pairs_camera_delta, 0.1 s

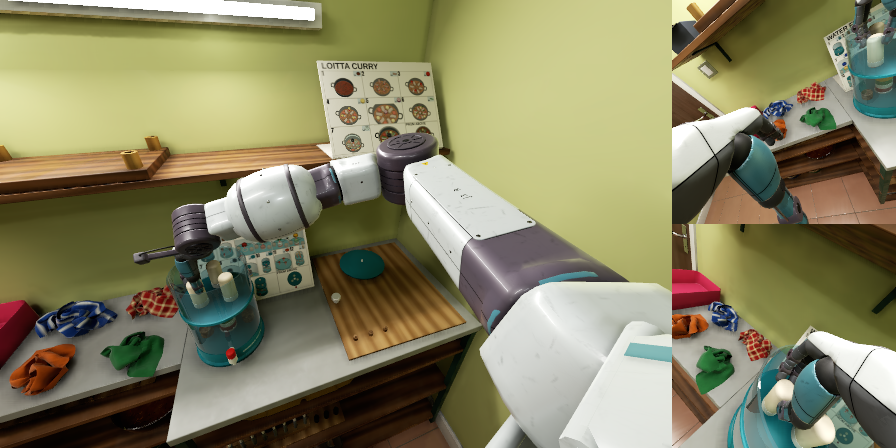R -388 162 666, -9 88 46, -58 -43 69, 27, tips 14 34 152, 34 80 154, 10 83 154. L -589 340 359, 0 86 51, 55 43 -72, 119, tips 21 13 152, 30 -130 154, 6 -130 154. Base. Head -33 31. Camera 762, 0 -86 -51

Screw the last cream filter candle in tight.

R: position x=+1 y=+4 z=+5 rotation rx=+0.0 ry=+0.8 rz=+0.3 grip=-15 thumb thumb_x=+15 thumb_y=+31 thumb_z=-10 index index_x=-3 index_y=-14 index_z=-4 middle middle_x=-1 middle_y=-18 middle_z=-7 | L: position x=-1 y=+0 z=+1 | base forward=+0 left=+0 turn_left=+0.0
